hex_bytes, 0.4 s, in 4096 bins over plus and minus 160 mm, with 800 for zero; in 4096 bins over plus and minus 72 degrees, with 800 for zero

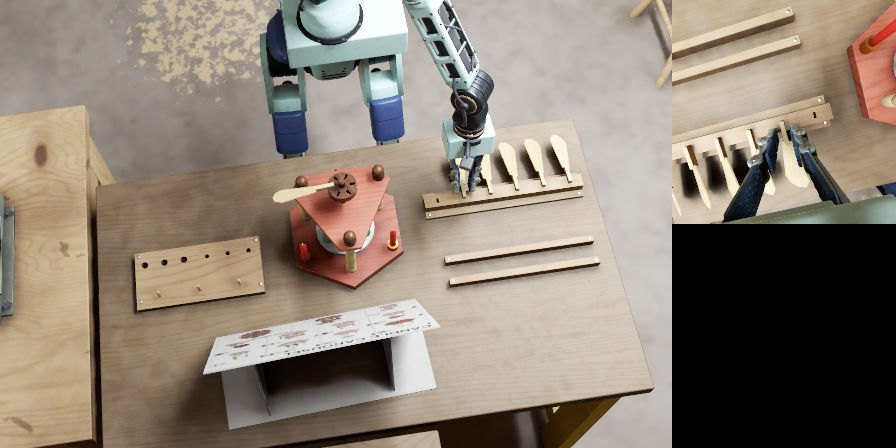R 205 1688 888, 2 99 -17, -99 0 -14, 22. Base. Camera 1747, -4 90 43, 100 4 0

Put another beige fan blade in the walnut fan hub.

7EB800851800800800D75800800800
